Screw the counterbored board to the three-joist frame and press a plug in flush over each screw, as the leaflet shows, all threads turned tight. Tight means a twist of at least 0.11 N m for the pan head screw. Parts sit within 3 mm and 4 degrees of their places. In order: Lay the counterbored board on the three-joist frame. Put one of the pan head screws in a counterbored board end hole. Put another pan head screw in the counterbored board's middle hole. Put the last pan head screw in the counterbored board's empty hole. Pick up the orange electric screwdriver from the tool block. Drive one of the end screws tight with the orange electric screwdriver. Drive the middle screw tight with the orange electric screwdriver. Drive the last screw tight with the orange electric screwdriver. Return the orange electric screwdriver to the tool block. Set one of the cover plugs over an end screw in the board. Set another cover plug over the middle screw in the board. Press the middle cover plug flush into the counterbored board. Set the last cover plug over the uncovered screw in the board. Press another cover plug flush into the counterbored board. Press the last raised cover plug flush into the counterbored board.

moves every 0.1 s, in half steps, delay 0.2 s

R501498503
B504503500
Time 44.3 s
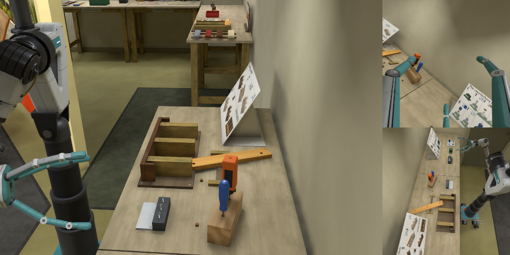C526 R446602414597508523524495403175t500404700i583548700m417548700e337642467

B515511500
B526520500
B532525501
B531524501
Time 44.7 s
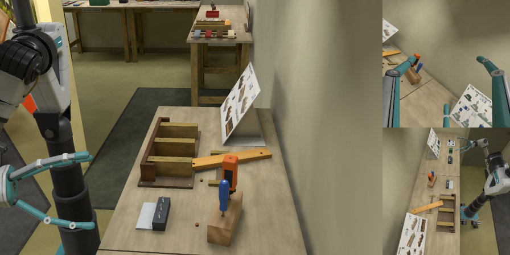C526 R449602415597507523524495403175t500404700i583548700m417548700e339642469

B522517500
hold
hold
hold
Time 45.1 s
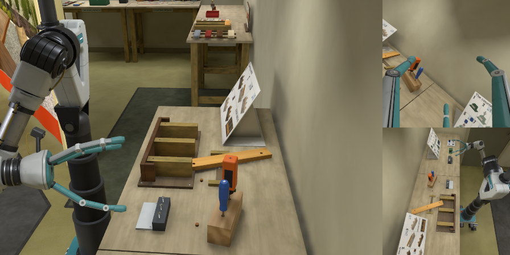C526 R463601427597508523524494403175t500404700i583548700m417548700e352642479

hold
hold
hold
hold
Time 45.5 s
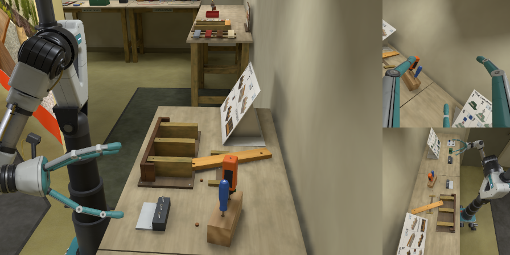C526 R462602423597507523524495403175t500404700i583548700m417548700e353642477

hold
hold
hold
hold
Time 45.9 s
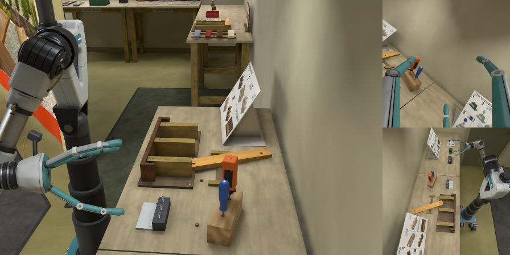C526 R461601425597508523524495403175t500404700i583548700m417548700e352642478

R501498503
R505498504
R510496506498498499500
R518496509497496497500
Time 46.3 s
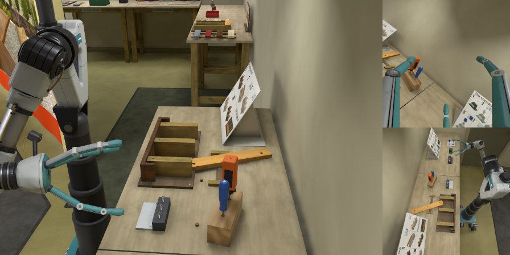C526 R461602424597508523524495403175t500404700i583548700m417548700e352642478

R526496511496494494500
R537494515496494494500e517500485
R546492519495492491500e518500482
R557490525493490491500e524500478
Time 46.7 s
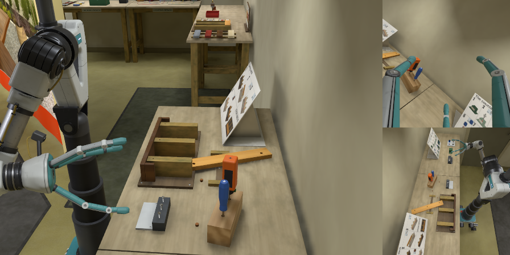C526 R464601426597506525526493404175t500404700i583548700m417548700e354643477

R565490531492488488500e531502476
R574490537488486487500e537502474
R580488542489484485500e540500471
R588486549487484484500e545500469
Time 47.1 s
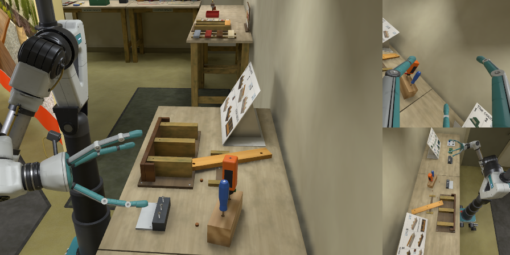C526 R473600430595502531531488406175t500404700i583548700m417548700e357643474

R594486556485484483500e549500466
R599484564484484481500e553498466
R601482570484482481500e556496463
R604482578482482480500e561492462
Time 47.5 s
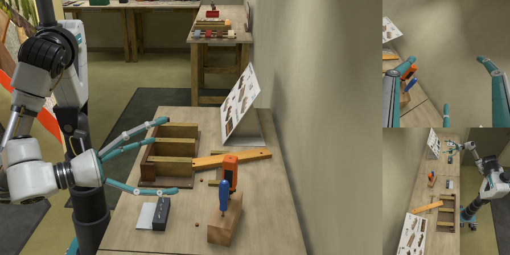C526 R488597438592496540538478410175t500404700i583548700m417548700e364643470

R606484585482482480500e564490461
R606486594481482479500e564488459
R608488601479482478500e566486460
R606490606477484477500e568484461
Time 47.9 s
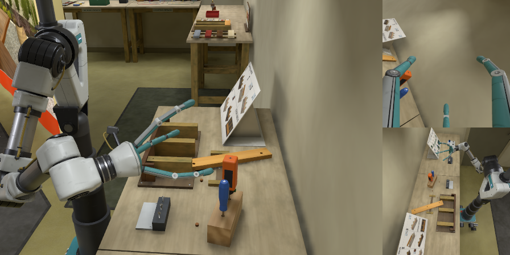C526 R505595451586489550544464417175t500404700i583548700m417548700e373642464

R604494610474486474500e571482464
R603498614472490473500e571482469
R602502615468494472500e573484476
R603502618464500468500e576486484
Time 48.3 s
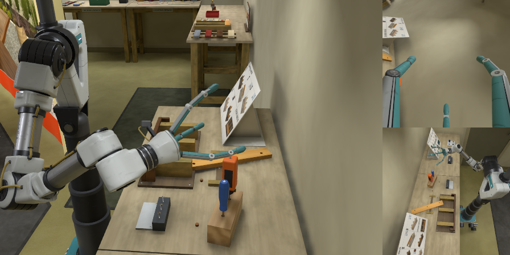C526 R522593468579486560545448428175t500404700i583548700m417548700e384640457

R602498620460506462500e579490491
R601492624456512454500e582494501
R598482629452516448500e586496507
R591468637448520442500e589496515
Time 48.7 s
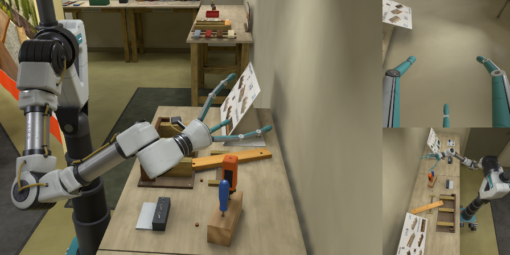C526 R540594487576483563533427441175t500404700i583548700m417548700e397637454

R581456646444522436500e592494518
R567444653444524431500e591490520
R550438657446522430500e590484518
R533434656450520432500e586474512
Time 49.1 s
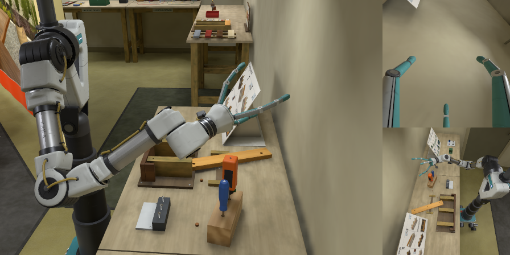C526 R555589509576476561500407464175t500404700i583548700m417548700e412637456

R520438647451518435500e584464502
R511442630447518435500e577452491
R506452606440522430500
R501458581428526423500e561426462
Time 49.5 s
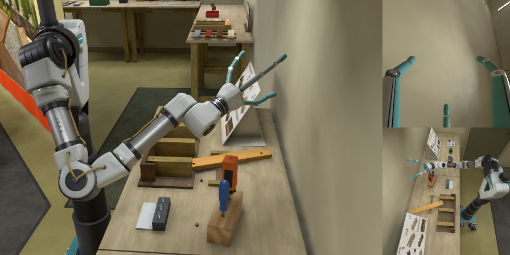C526 R562579533572466561461408494175t500404700i583548700m417548700e427633458

R497468559418528415500e551416454
R489474547411528407500e546412452
R481480546407526401500e540414456
R473484545406522397500
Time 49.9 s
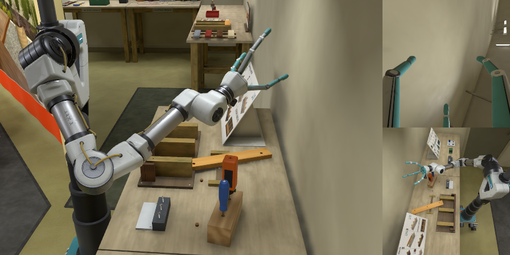C526 R563572546565462566429439536175t500404700i583548700m417548700e438624456

R468486547411518396500
R459484548417510397500e532426474
R452480554424500400500e535430482
R444472557432488407500e539432490
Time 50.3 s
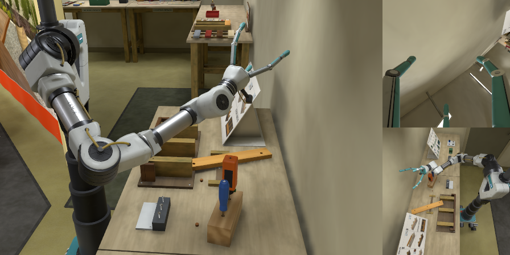C526 R559570554553466577421512560175t500404700i583548700m417548700e444611449

R436466560441478417500e544432499
R431462562447470429500e549434507
R428462565449462440500e555436518
R430468564449460451500e559432524
